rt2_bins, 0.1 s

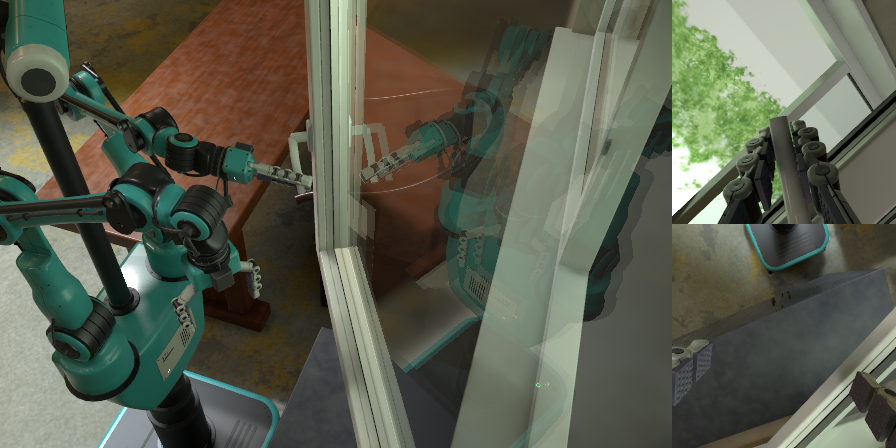R 394 -165 1389, 0 1 -100, 57 82 0, 116. L 417 165 1418, 96 19 -19, -26 46 -85, 16. Camera 824 -729 2343, -24 64 -73, 94 34 -1

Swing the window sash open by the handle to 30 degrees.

0 128 128 128 128 128 128 0 126 132 123 140 135 128 255
